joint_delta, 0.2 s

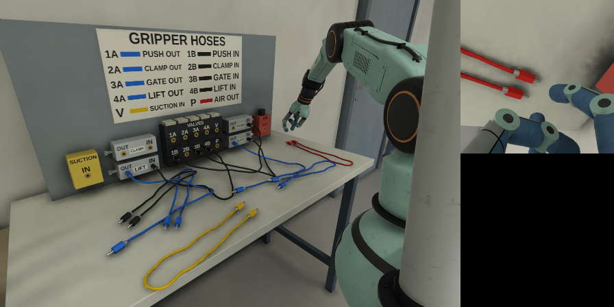R joints 41 60 52 23 48 -50, 578 -447 81, 34 -1 -94, 94 -5 35, 33, tips 0 28 102, 20 12 146, -20 11 146. Torso joints 281. Base. Camera -104 485 413, 72 -58 -37, -63 -78 -1

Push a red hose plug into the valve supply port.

R500513496495491505501t500500500i500500500m500500500
